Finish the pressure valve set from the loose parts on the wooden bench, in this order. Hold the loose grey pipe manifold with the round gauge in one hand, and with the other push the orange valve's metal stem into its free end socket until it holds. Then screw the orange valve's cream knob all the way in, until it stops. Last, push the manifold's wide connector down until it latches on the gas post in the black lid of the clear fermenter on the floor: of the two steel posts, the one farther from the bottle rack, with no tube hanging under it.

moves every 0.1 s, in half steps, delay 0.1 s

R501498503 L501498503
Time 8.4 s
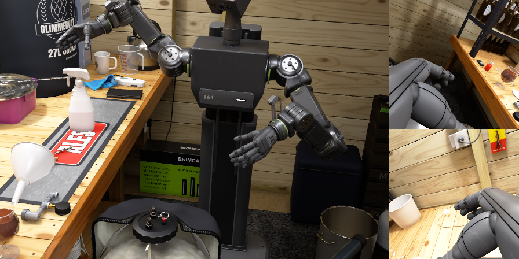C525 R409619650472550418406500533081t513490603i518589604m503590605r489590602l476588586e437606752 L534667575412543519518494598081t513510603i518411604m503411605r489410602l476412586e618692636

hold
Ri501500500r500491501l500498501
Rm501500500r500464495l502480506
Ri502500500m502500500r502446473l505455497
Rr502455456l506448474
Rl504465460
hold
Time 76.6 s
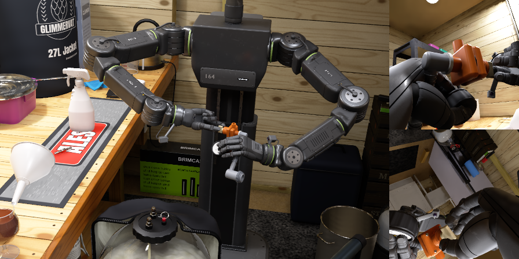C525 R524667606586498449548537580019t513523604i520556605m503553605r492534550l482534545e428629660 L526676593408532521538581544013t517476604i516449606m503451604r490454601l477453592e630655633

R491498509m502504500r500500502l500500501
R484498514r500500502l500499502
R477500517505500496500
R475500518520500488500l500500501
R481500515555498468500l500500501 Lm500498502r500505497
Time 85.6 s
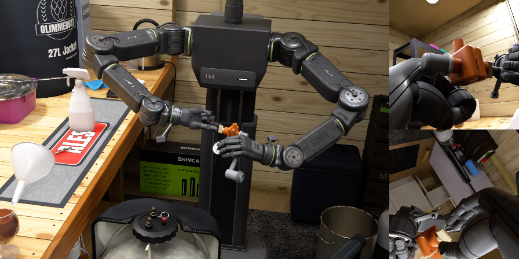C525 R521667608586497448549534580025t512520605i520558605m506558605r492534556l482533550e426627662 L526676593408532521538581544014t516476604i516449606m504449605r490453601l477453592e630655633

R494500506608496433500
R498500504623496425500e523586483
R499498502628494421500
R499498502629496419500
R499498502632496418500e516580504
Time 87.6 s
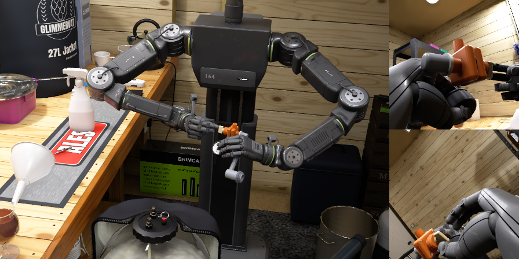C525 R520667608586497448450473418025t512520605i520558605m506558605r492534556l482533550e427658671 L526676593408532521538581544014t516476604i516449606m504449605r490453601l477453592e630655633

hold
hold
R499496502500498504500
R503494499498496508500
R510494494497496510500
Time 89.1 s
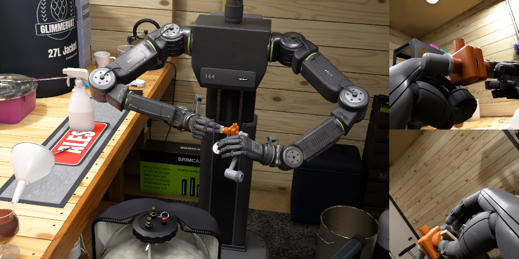C525 R524667605587501450453469417020t512523605i520556606m506556605r492534556l482533550e429658667 L526676593408532521538581544014t517476604i518449606m504450604r490453601l477453592e630655633

Rt500505500i500494500m500496500
Rt500505500i500494500m500496500
Rt500505500i500494500m500495500
Rt500502500i500494500m500495500
Rt500499499i500494499m500495500
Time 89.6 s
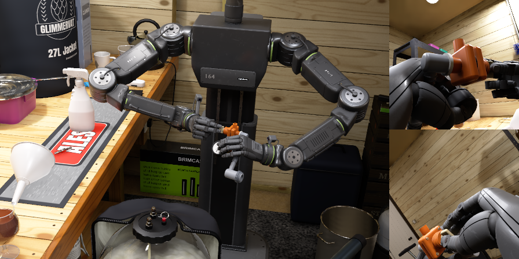C525 R524667605587501450453469417005t513530605i520547606m506549605r492534556l482533550e429658667 L526676593408532521538581544014t517476604i518449606m504450604r490454601l477453592e630655633

Ri500498499m500495500
Rm500495500
Rt500509498i499496499m499499499
Rt502518494i498491497m499496496r500500498l500500499
Rt503527489i496486494m499491493l500500498
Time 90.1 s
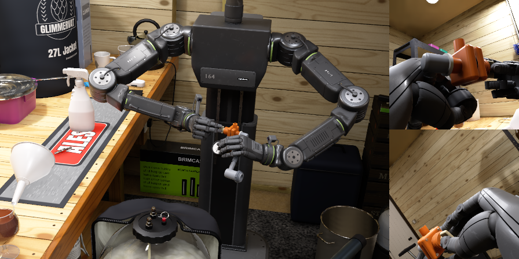C525 R524667605587501450453469417003t513528604i520544605m506544605r492534556l482533550e429658667 L526676593408532521538581544014t517476604i518449606m504450604r490453601l477453592e630655633

Rt503526488i496485493m499490494r500500497 Li498524488m500502500
R501498503l500500498
R504498502496500503500r500500498l501500498
R504500502484500509500t505524489r500500498
R502500501467500519500i499485493r500500498l500500498
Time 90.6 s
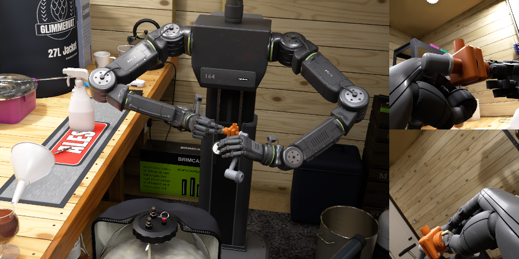C525 R524666605587501450453468418000t511532604i517543605m502544604r492534552l482533547e429658667 L526676593408532521538581544014t517476604i518449606m504450605r490453601l477453592e630655633

R500500500437500537500e506502492
R500500500408500553500r500500498l500500498
R501500503388498565500e512488477
R503500504378498571500t503525488r500500498l500501498
R503500504373498573500e516470465
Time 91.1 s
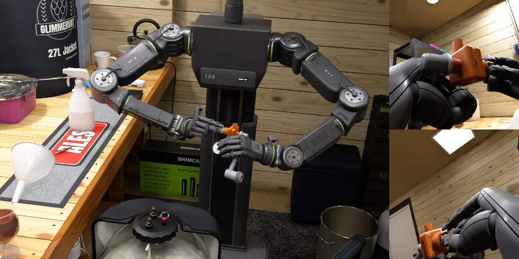C525 R524666605586501450465429439000t512531604i519543606m502543604r492534550l482533544e430658666 L526676593408532521538581544014t517476604i518449606m504450605r490454601l477453592e630655633

R503502504372498575500 Lm500503498
R501500503370498574500r499501499l500501499
R501500503372498575500e513446462
R501500503371498577500
R501500503371498577500
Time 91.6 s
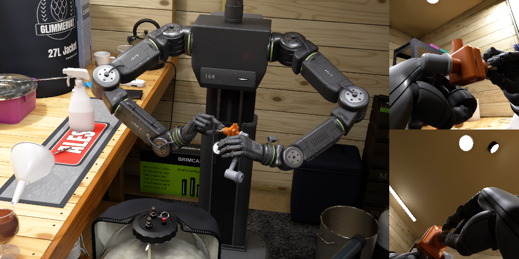C525 R525666605587500450509401514000t512531604i519543606m502543604r491535548l482535543e433652660 L526676593408532521538581544014t518476604i518449606m504450604r490454601l477453592e630655633

R500500500369498576500t502525488i496484492r500501499e501420478
R500498500370498574500
R500498500370498574500
R500498500370498574500e493410496
R500496500369498576500
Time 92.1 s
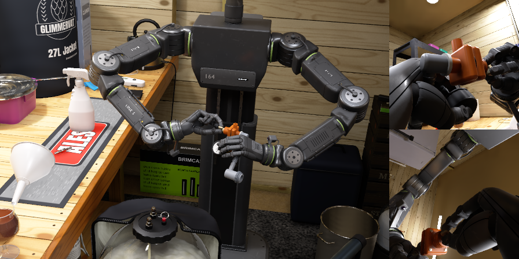C525 R525667606587501450545457578000t512531604i520543605m502543604r491535547l482535542e432638656 L526676593408532521538581544014t518476604i518449606m504450604r490454601l477453592e630655633

R500496500376498572500
R498496499401498559500
R498494499432500539500
R499496502467500519500
R499496502491500504500t501519492i496488494m502493496
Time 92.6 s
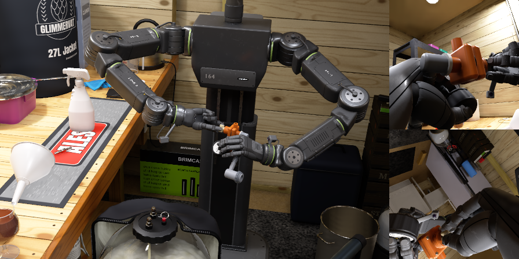C525 R524667605587501450545542579000t512531604i520543605m502543604r491535547l482535542e430623658 L526676593408532521538581544014t518476604i518449606m504450604r490454601l477453592e630655633

R499498502503500499500t500507498i499496498m501498499
Rt500499500i500501500m499500500
Rt500499500i501501500m499501500
Rt500498500i500502500m499502500
Rt500498500i500502500
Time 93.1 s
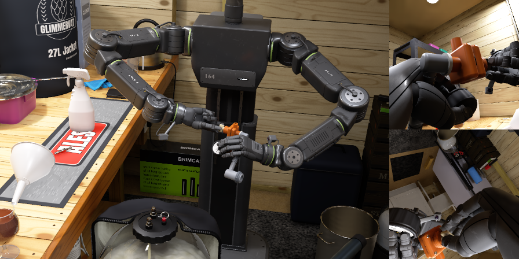C525 R524667605587501450545543579003t511529604i520544606m502545604r491535547l482535542e430623658 L526676593408532521538581544014t518476604i518449606m504450604r490454601l477453592e630655633

R501498503t500495500i500507500m499506500r500500501l500500501
Rt501494500i500511500m501510501r500498503l501498502
Rt501496500i500509500r500499505l500499503 Lt500466483i499525488m500502500
Rm503505501r500499503l500498505
Rr500500502
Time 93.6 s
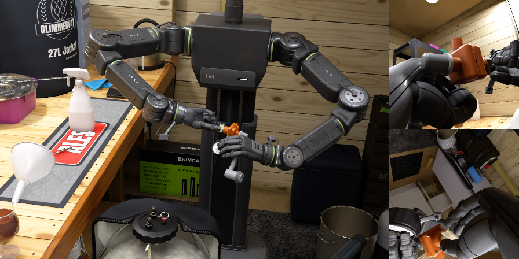C525 R524667605587501450545542579019t512523604i520555605m503555605r492534551l482534545e430623658 L526676593408532521538581544014t518476604i517449606m504450604r490454601l477453592e630655633

Rm502500500r500500502 Li501523489r501504498
R498498504t500498500i500502500m501502500l501500502
R492498507t500497500r500500502
R485498512501500498500i500502500r500500502
R477498517505500496500l500500501
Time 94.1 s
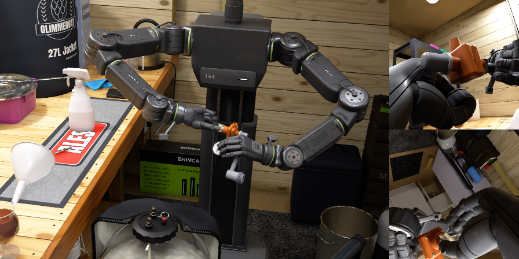C525 R524667606587501450545542579023t512521604i520557605m505557605r492534553l482533549e429623659 L526676593408532521538581544013t518475604i514449605m503450605r490455600l477453592e630655633

R475498518516500491500r500500502e489504512 Lt499466483i502522490r500502499
R480500517548500473500e497524501
R488500510583500454500e506550489
R495500504611500436500e514576482 Li500524488
R497498501624502428500
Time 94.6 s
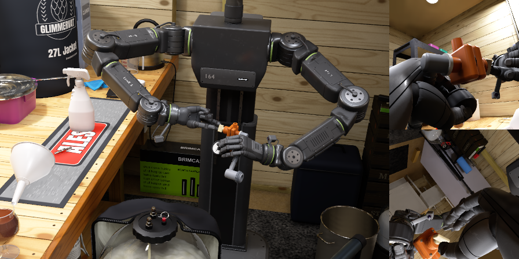C525 R520667608587502450549514586025t512520604i520558605m505558605r492534556l482533550e428628660 L526676593408532521538581544014t517476604i518449606m504450605r490453601l477453592e630655633

R499498502630502422500e514588491
R499498502632502421500
R499498502632502421500
R499498502632502421500e506580514
R499500502632502421500
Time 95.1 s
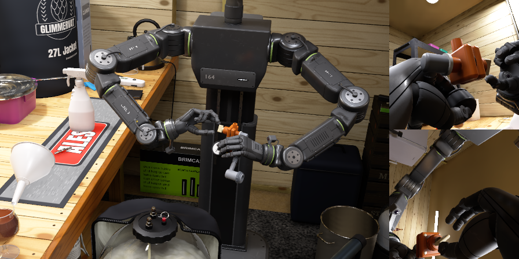C525 R520666608587502450534426557025t512520604i520558605m505558605r492534556l482533550e430644660 L526676593408532521538581544014t517476604i516449606m504450605r490454601l477453592e630655633

R499500502632502421500e498560526
R499502502632502421500
R499500502632502421500e490542531
R501502503634502422500 Li501523489m501503498r500503499
R500500504633502423500e486524531
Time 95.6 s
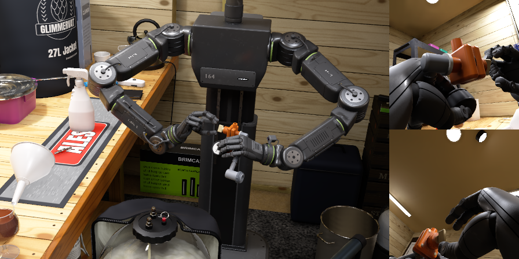C525 R520666608587501450492401485025t512520604i520558605m505558605r492534556l482533550e429652664 L526676593408532521538581544014t517476604i516449606m504450605r490454601l477453592e630655633

R500502504633500423500
R502500505627500427500e486500518
R502502505594500446500
hold
R502502505525500486500
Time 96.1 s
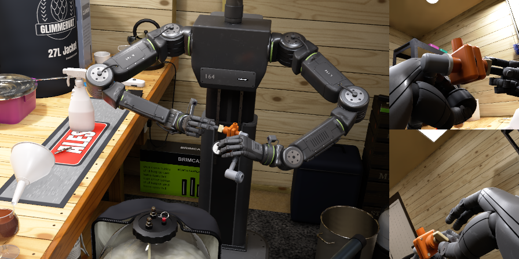C525 R520666608587501450455457421025t512520604i520558605m505558605r492534556l482533550e426655669 L526676593408532521538581544014t517476604i516449606m504450604r490454601l477453592e630655633

hold
Li500524489m500502500
hold
R502498501
R509496496500500504500
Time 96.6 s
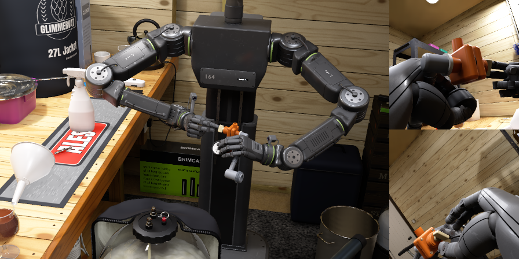C525 R520667608587501450453469417025t512520604i520558605m505558605r492534556l482533550e426654669 L526676593408532521538581544014t517476604i517449606m504450604r490453601l477453592e630655633

R518492491501498507500
R523494487
R524496488
R518498491
hold
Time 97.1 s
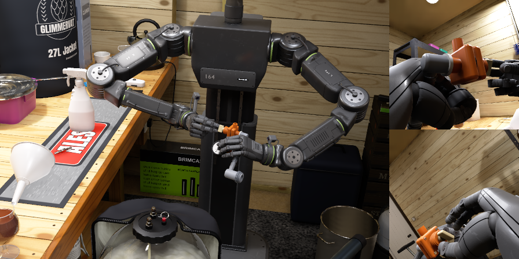C525 R523666606587504451455468417025t512520604i520558605m505558605r492534556l482533550e428654667 L526676593408532521538581544014t517476604i517449606m504450605r490453601l477453592e630655633

hold
Rt500503500i500496500m500497500
Rt500505500i500494500m500495500
Rm500495500
Rt500504500i500494500m500495500
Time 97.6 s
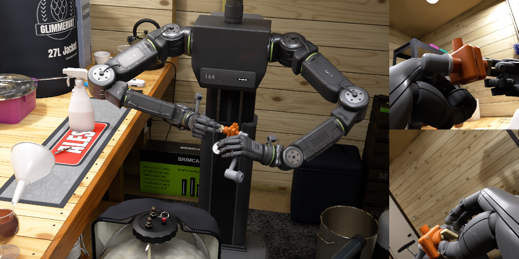C525 R524666605587504451455468417018t512523604i520554606m505554605r492534556l482533550e429654666 L526676593408532521538581544014t517476604i517449606m504450605r490453601l477453592e630655633

Rt500504500i500494500m500495500
Rt500504500i500494500m500495500
Rt500504500i499494500m500494500
Rt500504500i499494500m500494500
Rt500504500m500494499
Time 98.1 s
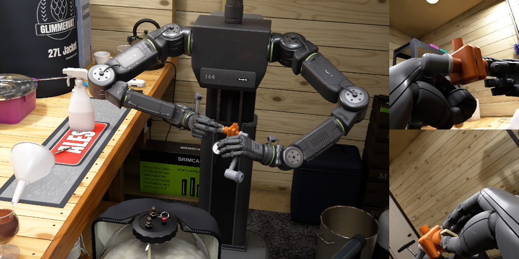C525 R524666605587504451455468417006t512529604i520546606m505548606r492534556l482533550e429654666 L526676593408532521538581544014t517476604i517449606m504450605r490453601l477453592e630655633

Rt500501500m500498499
Rt501511496i499494497m500495496r500500499l500500499
Rt503521491i498490495m499491494r500500497l501500498
Rt504527487i497488494m499487493
R501498503497500501500t504525488l501501498
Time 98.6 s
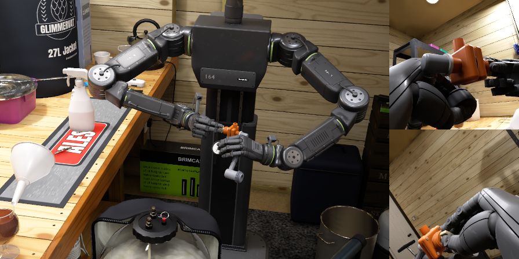C525 R524666605587504451455468417001t512531604i520542605m505546605r492534555l482533549e429654666 L526676593408532521538581544014t517476604i517449606m504450605r490453601l477453592e630655633

R502498501494500503500r500500498l501500498
R504500502484500509500t504525488r500500498
R502500501467498519500i493489495r500500498l500500498
R502500501438498535500e509502491
R500498500409496552500t505525488i493487494r500500498l500500498
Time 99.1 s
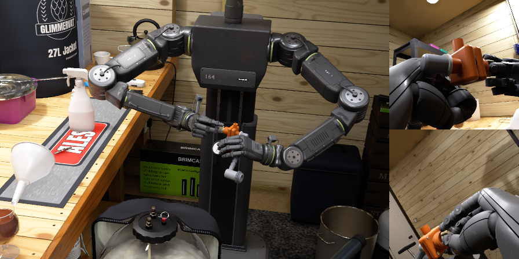C525 R524666605587504451457458420000t512531604i522542605m503544605r492534551l483533546e429655665 L526676593408532521538581544014t517476604i517449606m504450605r490453601l477453592e630655633

R501498503388496563500e513490480
R501500503377494571500
R502502505373494573500i495486493r500501498l500501499e517472468
R503502504370494574500
R501500503370494574500
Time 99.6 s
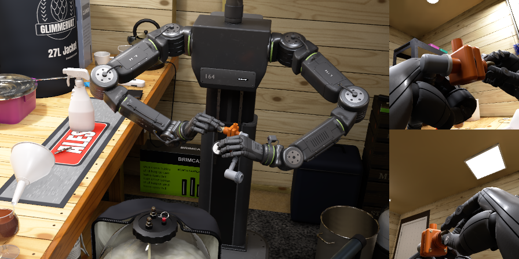C525 R524666605587504450484408465000t513531604i521543606m503544605r492534549l482533544e431653662 L526676593408532521538581544014t517475604i517449606m504450605r490453601l477453592e630655633

R501500503370494574500e514444465
R501500503372494575500t503525488i497484492m501491495r500501499l500501499
R499500502372494575500 Lt501466484i500525488m500503499r501505498
R500498500370494574500e509424475
R500498500370494574500
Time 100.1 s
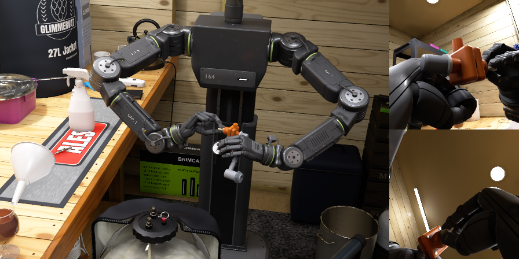C525 R525666605587504450533421552000t514531604i521543605m506543605r492535547l482535543e433641656 L526676593408532521538581544014t517476604i516449606m504450605r490453601l477453592e630655633

R500498500370492574500 Lt501466483i501523489r500504498
R500498500370494574500e499404497
R500498500370494574500
R500496500376494572500
R500494500402496557500
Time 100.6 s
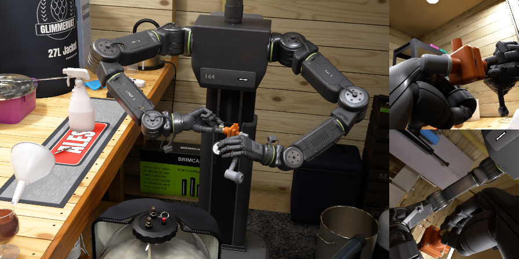C525 R525667605587504451549496587000t514531604i522543605m506543605r492535547l482535543e432628655 L526676593408532521538581544014t517476605i516449606m504450604r490454601l477453592e630655633

R499494502432496539500t502525488i494485493m499491495r499501499
R499496502467498519500
R499496502491500504500t501519492i495488495m498494497
R499498502503500499500t500507498i499495498m498497499r501500500
Rt500499500i503500499m499500500r501499501
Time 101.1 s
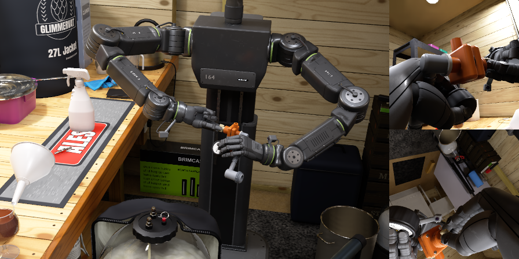C525 R524666605587504451542545578000t514531604i519544606m507543605r491536547l482535543e432618657 L526676593408532521538581544014t517476604i516449606m504450604r490454601l477453592e630655633

Rt500499500i503501500m500501500
Rt500498500i502501500m500502500
Rt500498500i501502500m500503500
Rt500495500i501507499m500508500r500500501l500500501
Rt500493500i500513499m500512500r500499503l500499501
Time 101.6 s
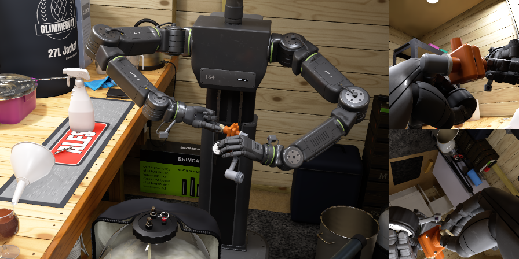C525 R524666605587504451543544579005t514528604i522546606m506546605r492535548l482535543e432619657 L526676593408532521538581544014t517476604i516449606m504450604r490454601l477453592e630655633

Rt499495500i499510499m500509500l500498504
Rt499498500i498505500m499504500r499499506l500499503
R498498504t499499500i498502500m499502500l501498503
R492498507t500498500i499502501m499502500l501499503
R485498512501500498500t500498500m500502500r500500502
